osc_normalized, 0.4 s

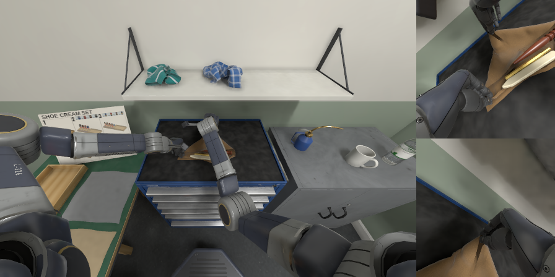R 702 1 1034, 34 -4 -94, 94 -9 34, 0, tips 15 42 125, 20 53 126, 4 49 126, -13 47 122, -28 49 109. L 548 139 982, -1 -10 -100, -98 19 0, 0, tips 16 -41 126, 23 -53 126, 4 -48 124, -13 -47 122, -28 -49 109. Base. Head 0 46. Camera 115 1 1549, 70 0 -72, 0 -100 0

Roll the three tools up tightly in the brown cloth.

[0.105, 0.069, -0.171, 0.004, 0.099, 0.083, 1.00, 0.000, 0.000, 0.000, 0.000, 0.000, 0.000, 0.000, 0.000, 0.000, 0.000, 0.000, 0.000, 0.000, 0.000, 0.000, -0.043, 0.030, -0.018, 0.008, 0.001, 0.074, 1.00, 0.000, 0.000, 0.000, 0.000, 0.000, 0.000, 0.000, 0.000, 0.000, 0.000, 0.000, 0.000, 0.000, 0.000, 0.000, 0.000, 0.000, 0.000, 0.000, 0.000]
